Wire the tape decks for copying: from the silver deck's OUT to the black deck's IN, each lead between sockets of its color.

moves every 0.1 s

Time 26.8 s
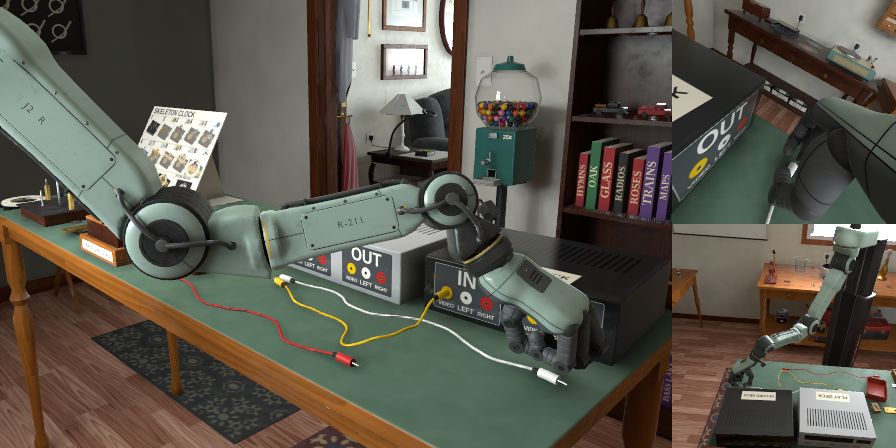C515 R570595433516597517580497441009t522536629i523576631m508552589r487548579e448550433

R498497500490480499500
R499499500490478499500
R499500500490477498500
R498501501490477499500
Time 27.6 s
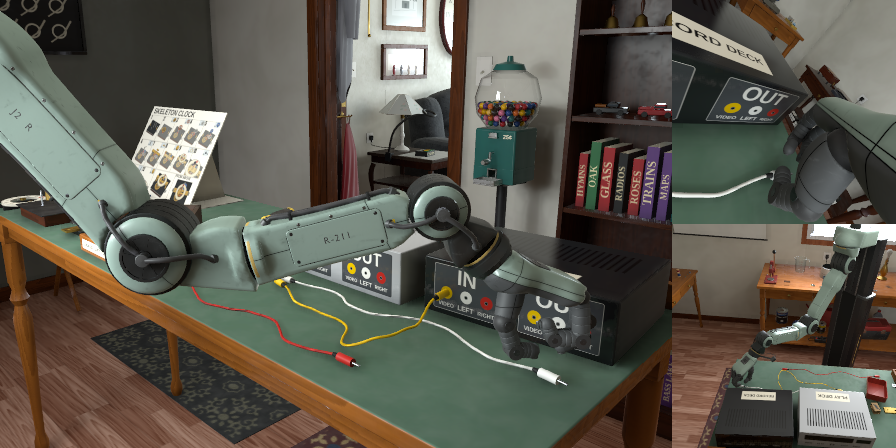C515 R568593433516599494598484508009t522536629i523576631m508552589r487548579e444553429

R499500501490477499500
R499500500490477499500
R498500501490477499500
R498501501489478499500
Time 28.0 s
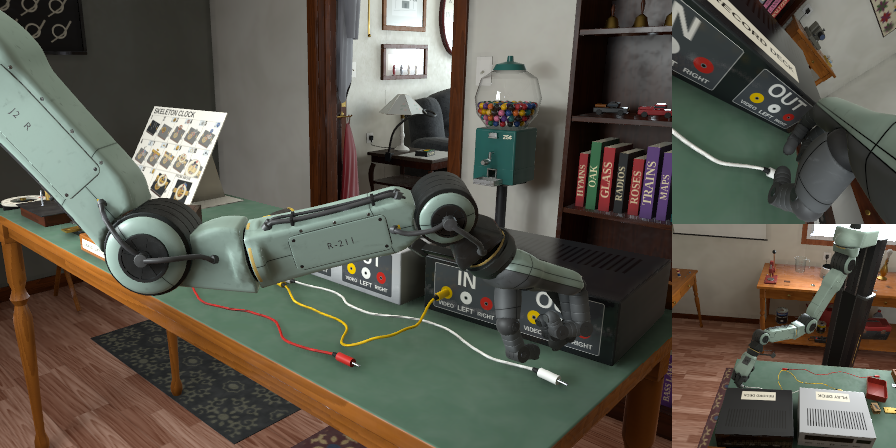C515 R568592433521597485589487544009t522536629i523576631m508552589r487548579e445552426

R498500501489478499500
R497500501490477499500
R497501500491479499500
R498501500494487499500
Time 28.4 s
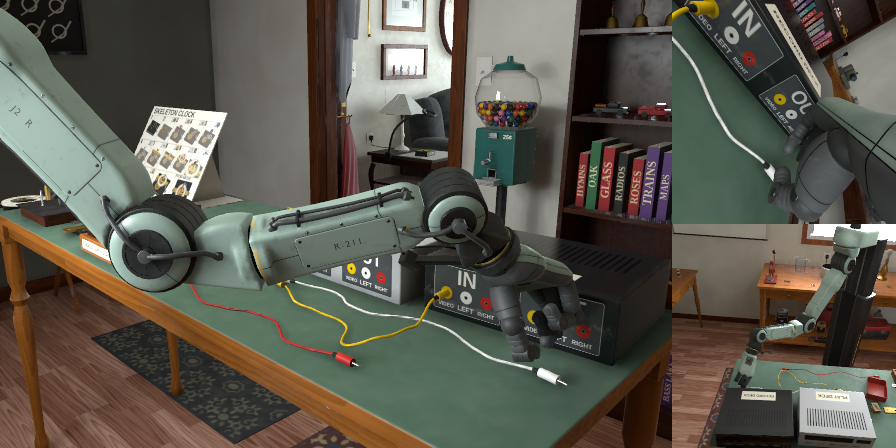C515 R567592433528594479571494570009t522536629i523576631m508552589r487548579e447551425

hold
hold
hold
R503505497500505501500
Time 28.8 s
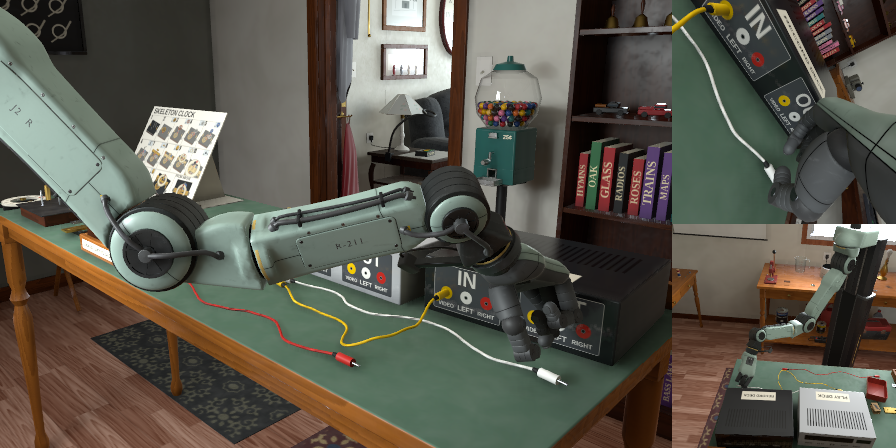C515 R567592433531593478566496575009t522536629i523576631m508552589r487548579e448551425

R505509494500510501500
R505511494500512500500
R505512494500513500500
R504512496500509500500
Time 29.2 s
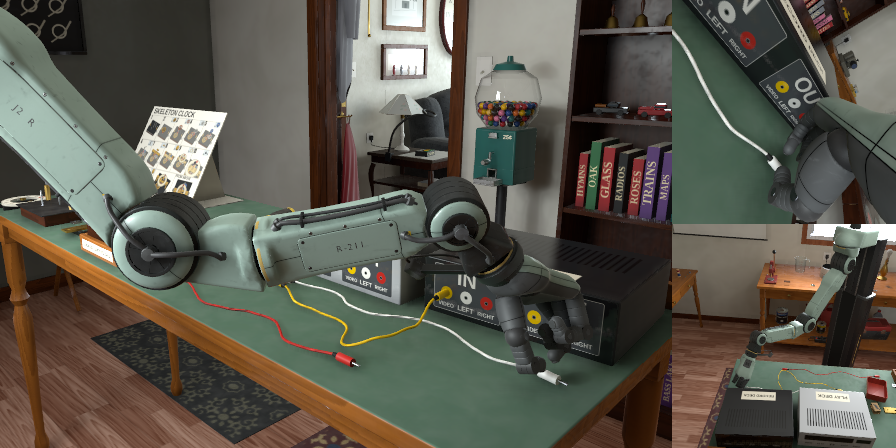C515 R569596430525593473578497563009t522536629i523576631m508552589r487548579e448551426

R503510497500504499500
R501509498500502500500
R500507499
R500504500
